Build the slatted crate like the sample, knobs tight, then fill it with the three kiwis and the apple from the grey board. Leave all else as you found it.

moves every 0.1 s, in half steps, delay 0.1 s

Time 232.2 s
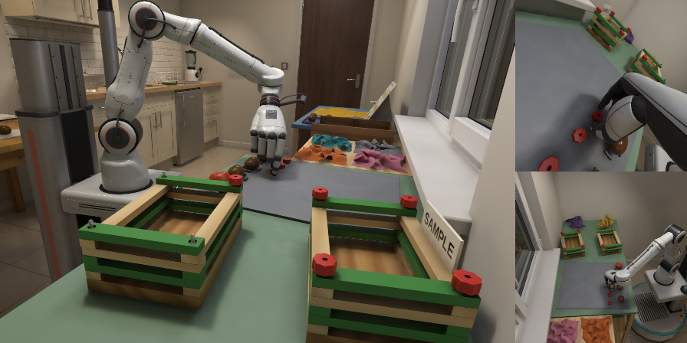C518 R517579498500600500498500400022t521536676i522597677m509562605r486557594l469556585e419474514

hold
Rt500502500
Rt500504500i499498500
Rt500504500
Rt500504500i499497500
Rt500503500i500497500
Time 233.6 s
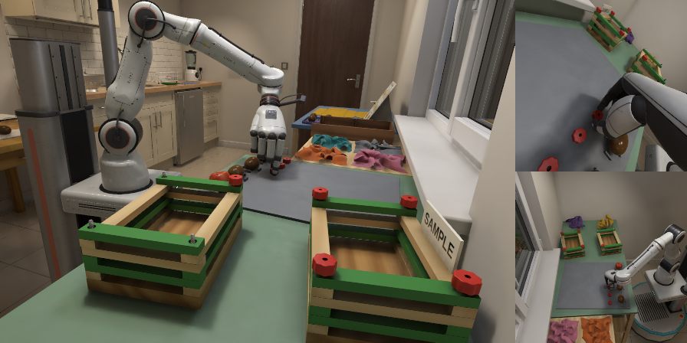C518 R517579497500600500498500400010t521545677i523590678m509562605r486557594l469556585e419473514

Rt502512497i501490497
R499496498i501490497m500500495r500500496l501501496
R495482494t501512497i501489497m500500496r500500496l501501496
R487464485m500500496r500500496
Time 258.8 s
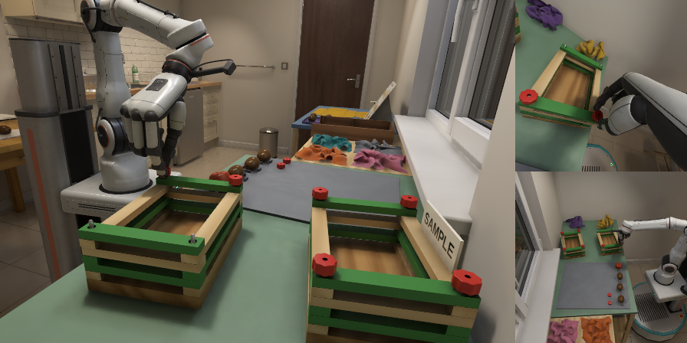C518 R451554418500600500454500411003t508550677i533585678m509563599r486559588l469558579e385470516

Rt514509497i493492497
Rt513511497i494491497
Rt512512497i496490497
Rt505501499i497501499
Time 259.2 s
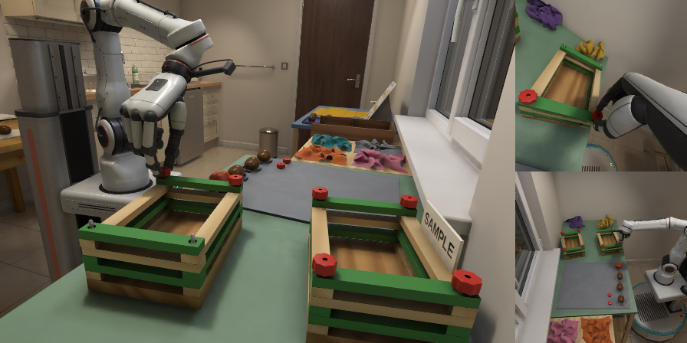C518 R451554418500600500454499411010t518545677i524589678m509563599r486559588l469558579e385470516

Rt503498499i499504499
Rt501497499i500504500
Rt496498500i504502500
R500500500t489502500i511499500
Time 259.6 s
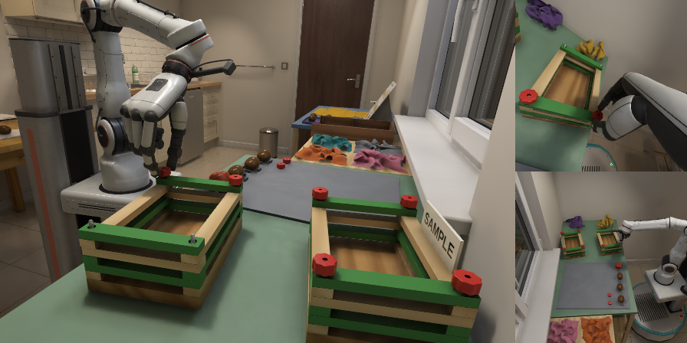C518 R451554418500600500454500411014t521543676i522593678m509563599r486559588l469558579e385470516

Rt483506500i515494500
Rt485509500i514492500
Rt493509500i507492500
Rt502510499i499491498
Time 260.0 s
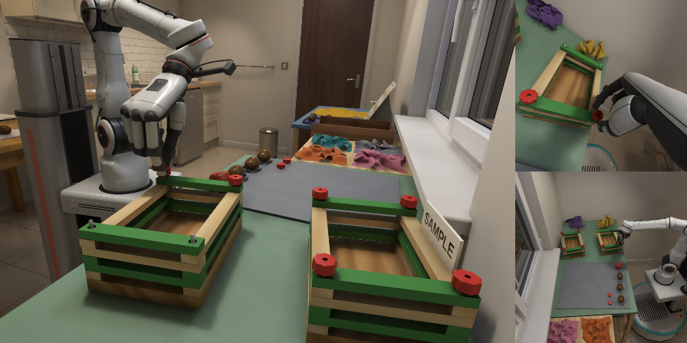C518 R451554418500600500454500411005t502549677i540587678m509563599r486559588l469558579e385470516

Rt508512499i494489498
Rt511508499
Ri496493498
Rt511507499i496494497
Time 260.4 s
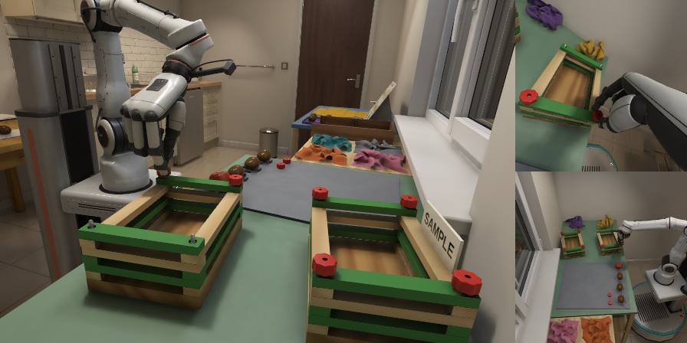C518 R451554418500600500454500411000t505553677i537583678m509563599r486559588l469558579e385470516

Rt510507498i494494497
Rt511507498i493494497
Rt513507497i493493497
Rt513509497i493492497
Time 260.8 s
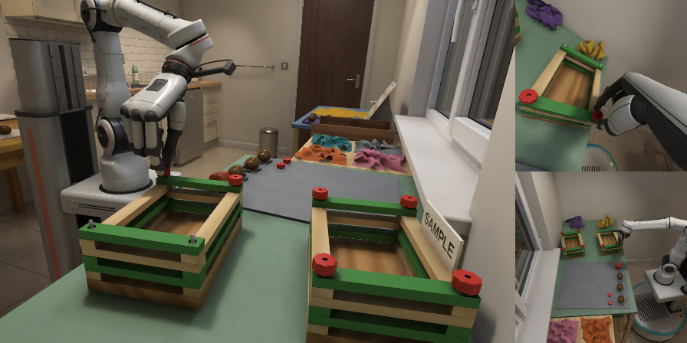C518 R451554418500600500454500411004t510549677i532586678m509563599r486559588l469558579e385470516

Rt512510497i494491497
Rt511511497i495491497
Rt505500500i496501500
Rt503498499i498503500
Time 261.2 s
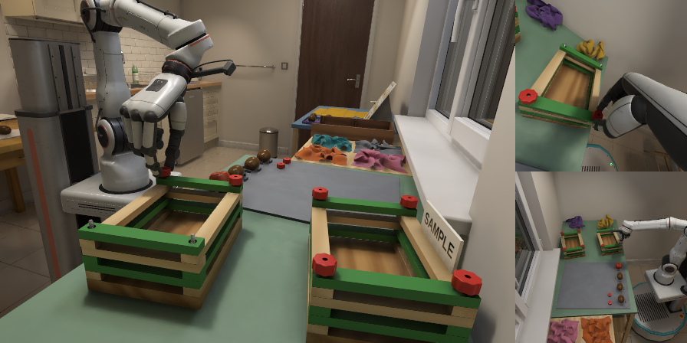C518 R451554418500600500454500411009t519546677i523589678m509563599r486559588l469558579e385470516

Rt502496499i500505500
Rt499497499i502504499
Rt491500500i508501500
Rt485505500i514496500
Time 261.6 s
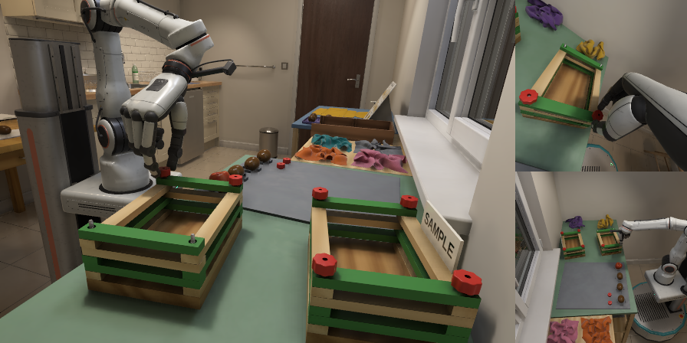C518 R451554418500600500454500411015t520542676i523593677m509563599r486559588l469558579e385470516

Rt483509500i515492500
Rt490509500i510492500
Rt499509500i502491499
Rt507511499i496490498
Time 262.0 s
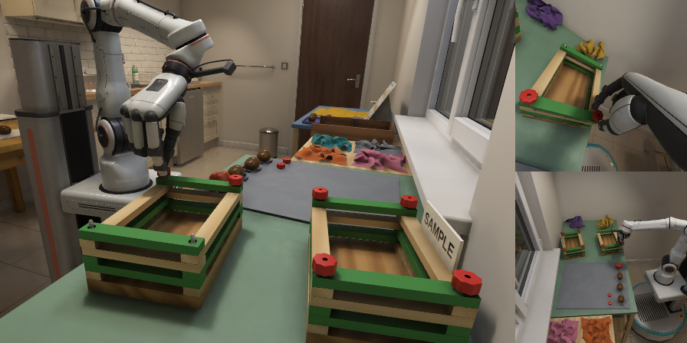C518 R451554418500600500454500411002t502551676i540585678m509563599r486559588l469558579e385470516

Rt509511499i494489497
Rt509507499i495493498
Rt510506499i496494498
Rt511506499i495494498
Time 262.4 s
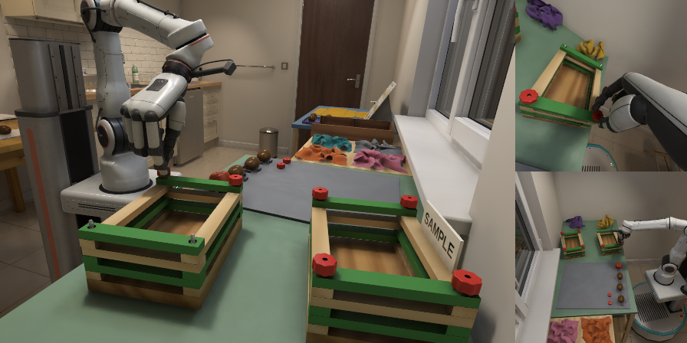C518 R451554418500600500454500411000t505553677i537582678m509563599r486559588l469558579e385470516

Rt512506498i494494497
Rt513507498i493494497
Rt514508497i493493497
Rt513510497i493492497
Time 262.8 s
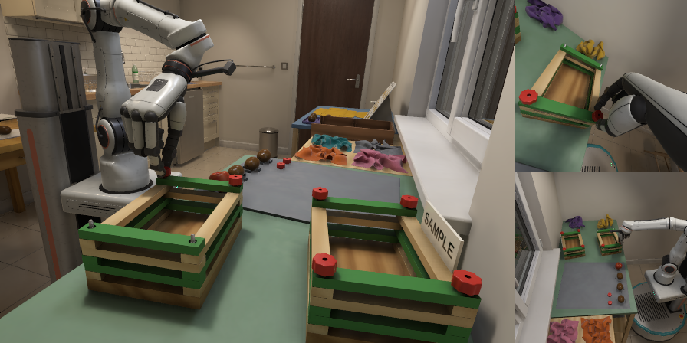C518 R451554418500600500454500411005t510548677i530587678m509563599r486559588l469558579e385470516

Rt512511497i494491497
Rt511512497
Rt505500499i498501499
Rt503497499i499504500
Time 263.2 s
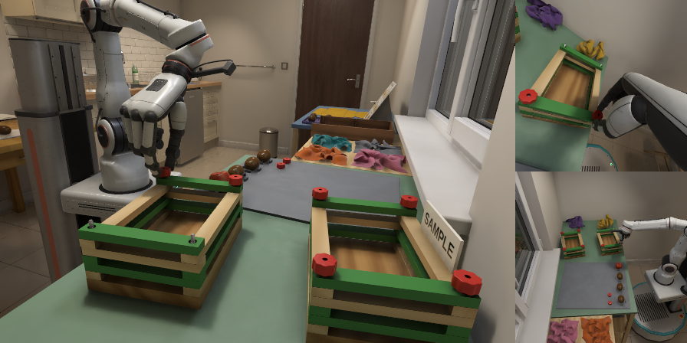C518 R451554418500600500454500411010t519545677i522590678m509563599r486559588l469558579e385470516

Rt501497499i500504500
Rt495499500i505502500
Rt487503500i512498500
Rt483507500i516494500
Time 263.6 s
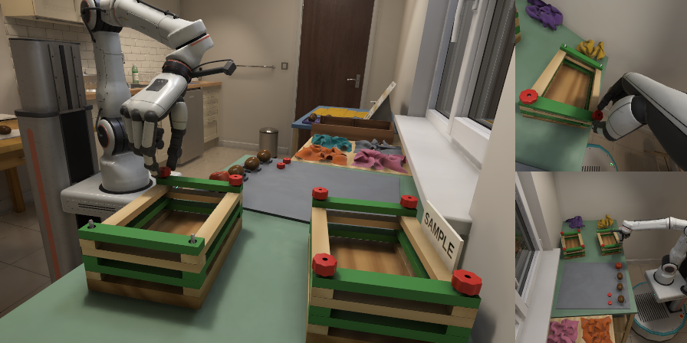C518 R451554418500600500454500411015t517542677i525593678m509563599r486559588l469558579e385470516

Rt486509500i513492500
Rt495509499i505492499
Rt504511499i498490498
Rt509512498i494489497
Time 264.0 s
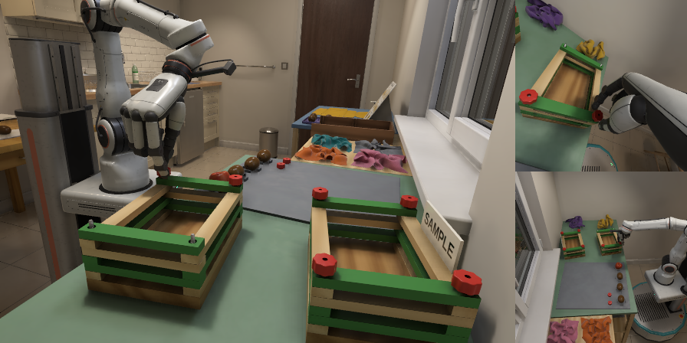C518 R451554418500600500454500411000t502552676i540584678m509563599r486559588l469558579e385470516

Rt511508500i495492498
hold
Rt511506499i495493497
Rt512507498i494493497
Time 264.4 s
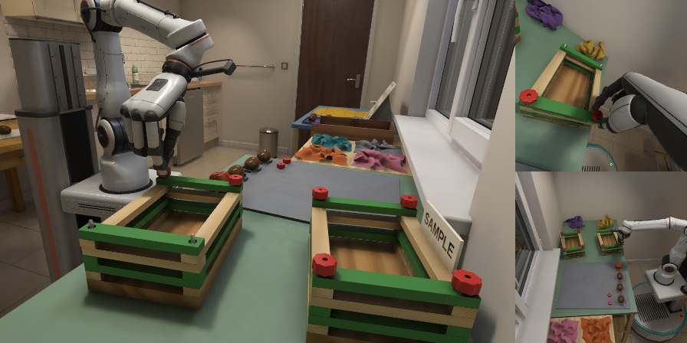C518 R451554418500600500454500411000t505552677i537584678m509563599r486559588l469558579e385470516

Rt513507498i493493497
Rt513508497i493492497
Rt513509497i493492497
Rt512510497i494491497
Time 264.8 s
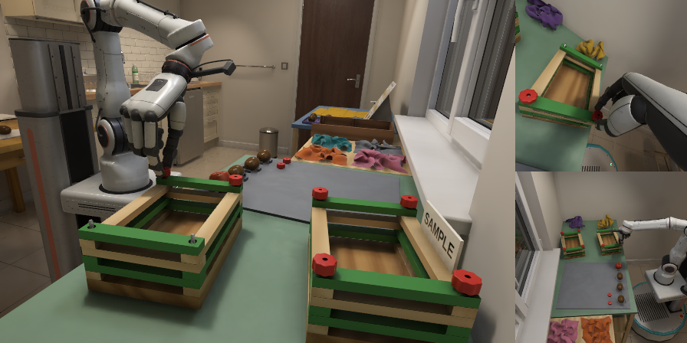C518 R451554418500600500454500411006t513548677i529588678m509563599r486559588l469558579e385470516

Rt510512497i495490497
Rt504500499i496501499
Rt503497499i499504500
Rt501496499i500505500
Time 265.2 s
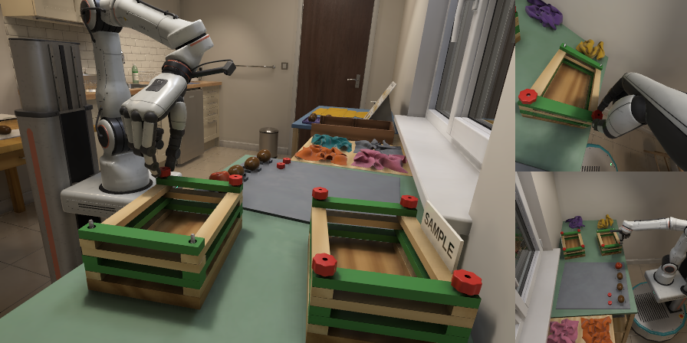C518 R451554418500600500454500411010t520545677i522590678m509563599r486559588l469558579e385470516

Rt497497500i503503500
Rt490501500i510500500
Rt484506500i515495500
Rt484509500i515492500
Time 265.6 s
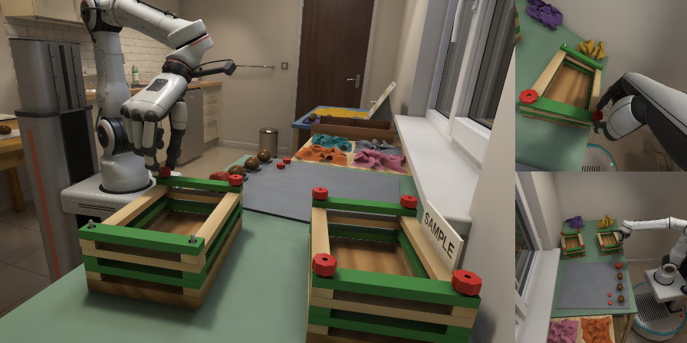C518 R451554418500600500454500411014t514543676i529593678m509563599r486559588l469558579e385470516

Rt491509500i508492500
Rt501510500i500491499
Rt508511499i495489498
Rt509511499i494489497
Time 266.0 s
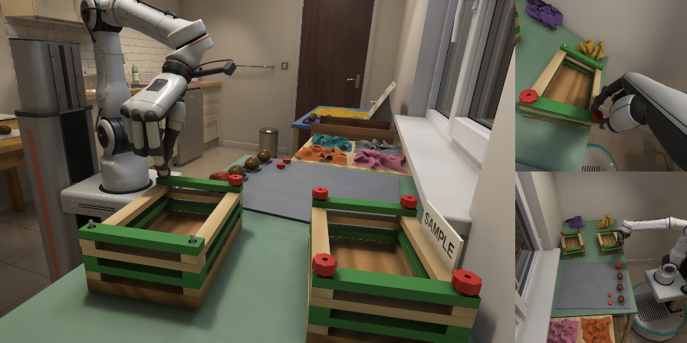C518 R451554418500600500454500411000t503554677i539582678m509563599r486559588l469558579e385470516

Rt510506499i496493498
Rt510506499i495494497
Rt512505498i495495497
Rt512506498i494494497
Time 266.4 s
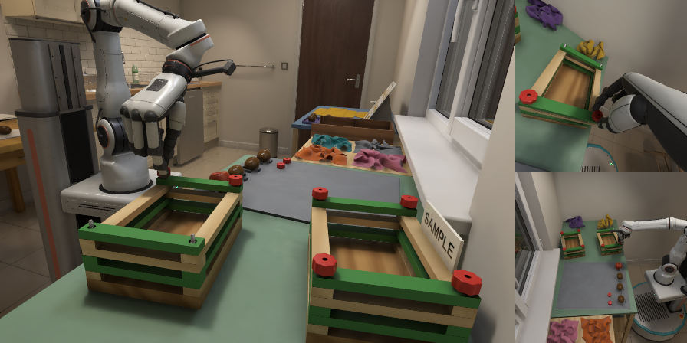C518 R451554418500600500454500411000t506552677i536583678m509563599r486559588l469558579e385470516

Rt513507498i493494497
Rt514508497i493493497
Rt513510497i493492497
Rt512511497i495490497
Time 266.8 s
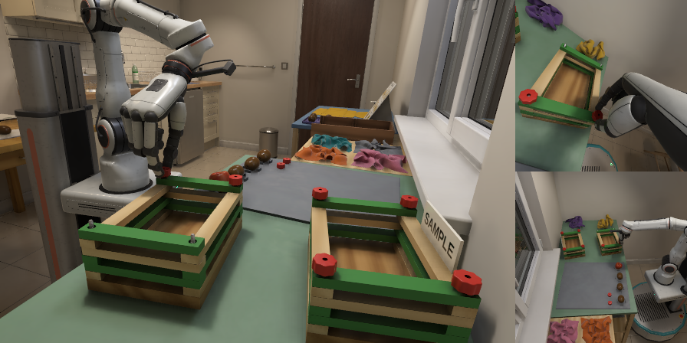C518 R451554418500600500454500411007t514547677i527588678m509563599r486559588l469558579e385470516

Ri497490497
Rt505499499i498502499
Rt503497499i499505500
Rt500497499i501504500
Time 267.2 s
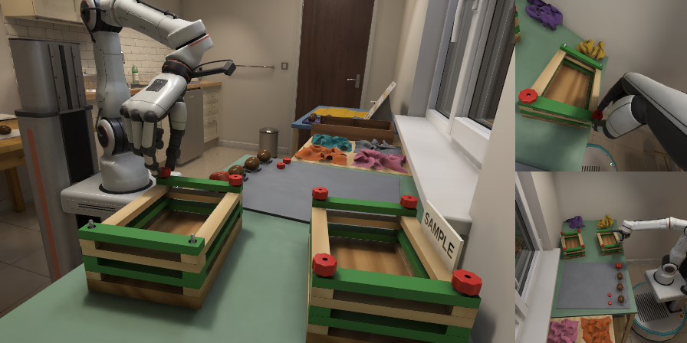C518 R451554418500600500454500411011t520544677i522591678m509563599r486559588l469558579e385470516

R500500500t493499500i507502500
Rt486503500i513497500
Rt483508500i515493500
Rt488510500i511491500
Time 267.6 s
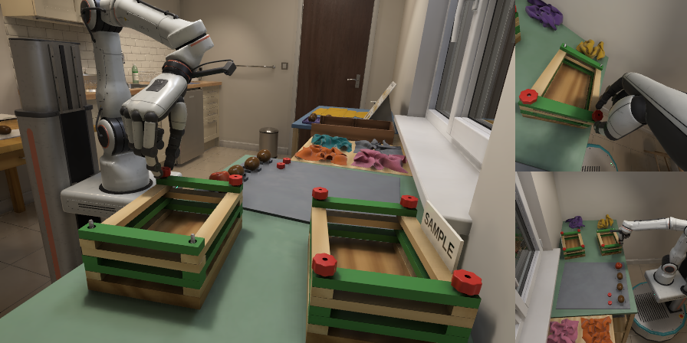C518 R451554418500600500454500411012t510544676i532592678m509563599r486559588l469558579e385470516

Rt497510500i504491499
Rt505511499i497490498
Rt509511498i494489497
Rt510507499i495492498
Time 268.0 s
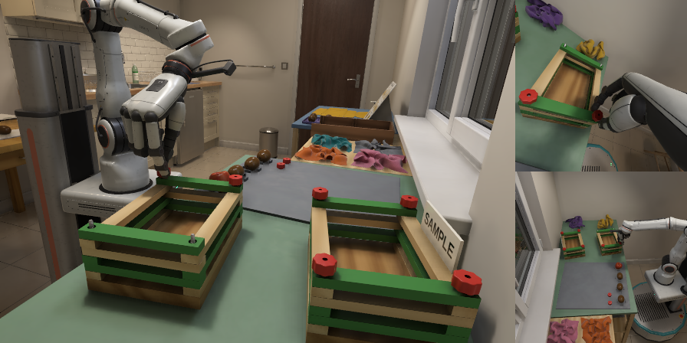C518 R451554418500600500454500411000t503553677i539583678m509563599r486559588l469558579e385470516

Rt510507500i495493498
Rt511506499i495493497
Rt512507498i494494497
Rt514507498i493493497
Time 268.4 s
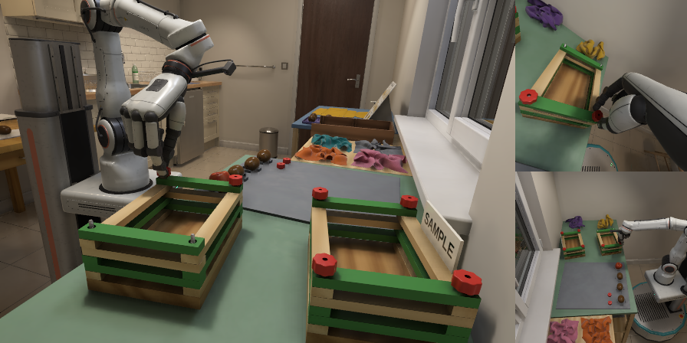C518 R451554418500600500454500411001t506551677i535585678m509563599r486559588l469558579e385470516

Rt514508497i492492496
Rt513509497i493491497
Rt512511496i495490496
Ri497490497
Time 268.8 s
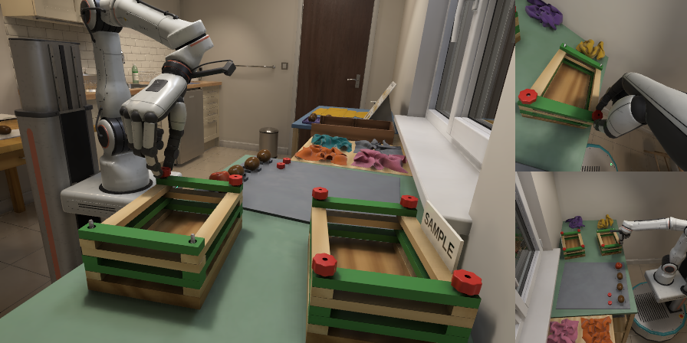C518 R451554418500600500454500411008t517546677i525589678m509563599r486559588l469558579e385470516

Rt503500500i497501500
Rt502497500i499504500
Rt501496500i500505500
Rt496498500i504503500
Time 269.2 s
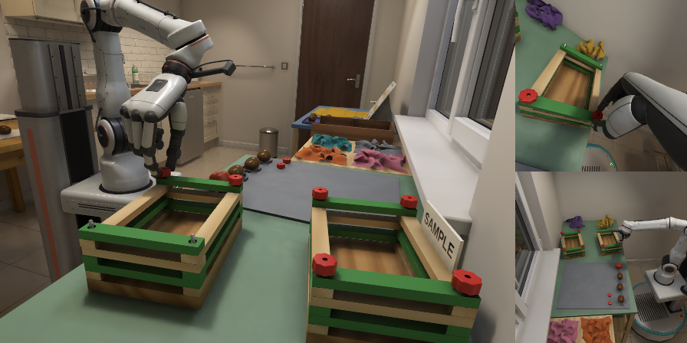C518 R451554418500600500454500411012t521544677i522592678m509563599r486559588l469558579e385470516

Rt489501500i511499500
Rt483506500i515494500
Rt485509500i514491500
Rt493509499i507492499
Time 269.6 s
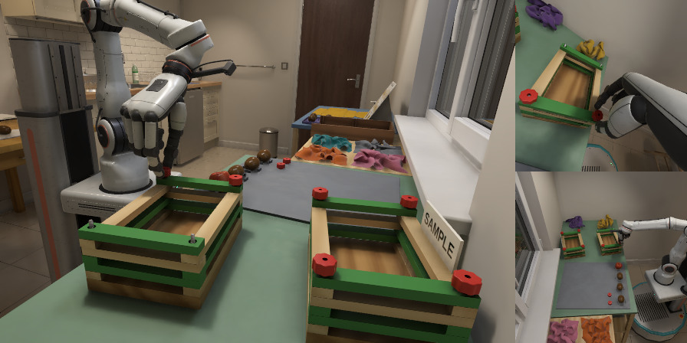C518 R451554418500600500454500411009t507546677i536590678m509563599r486559588l469558579e385470516

Rt502510499i499491499
Rt508511498i494489497
Rt510507500
Ri496493498
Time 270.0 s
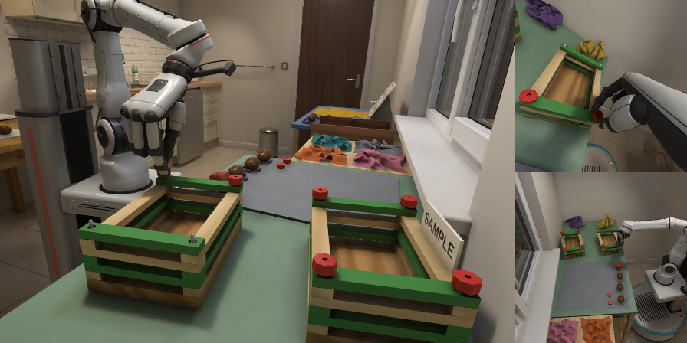C518 R451554418500600500454500411000t504554676i537582677m509563599r486559588l469558579e385470516

Rt510506499i495494498
Rt511506498i495494497
Rt512506498i494494497
Rt513507498i493493497
